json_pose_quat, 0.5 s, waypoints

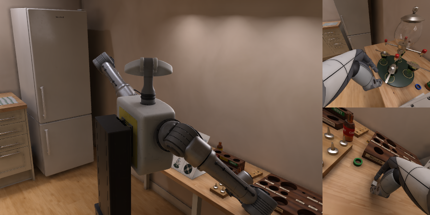R 606 -128 821, -4 9 -100, 100 7 -3, 12, tips 15 31 134, 17 71 136, 7 47 80, -11 43 71. L 282 726 1057, 52 2 -85, 16 -98 7, 13, tips 15 -30 134, 17 -71 136, 6 -47 80, -11 -43 71. Base. Camera -439 -1060 1782, 44 84 -30, 89 -46 3
{"right": {"position": [0.606, -0.128, 0.821], "rotation": [0.044, -0.681, -0.731, -0.019], "gripper": 0.012, "thumb": [0.015, 0.031, 0.134], "index": [0.017, 0.071, 0.136], "middle": [0.007, 0.047, 0.080], "ring": [-0.011, 0.043, 0.071]}, "left": {"position": [0.282, 0.726, 1.057], "rotation": [0.014, 0.958, 0.088, 0.272], "gripper": 0.013, "thumb": [0.015, -0.030, 0.134], "index": [0.017, -0.071, 0.136], "middle": [0.006, -0.047, 0.080], "ring": [-0.011, -0.043, 0.071]}, "base": [0.000, 0.000, 0.000]}

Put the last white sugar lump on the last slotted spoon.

{"right": {"position": [0.606, -0.131, 0.819], "rotation": [0.214, -0.658, -0.706, -0.148]}, "left": {"position": [0.283, 0.726, 1.056], "gripper": 0.014, "index": [0.017, -0.070, 0.135], "middle": [0.006, -0.048, 0.081]}}
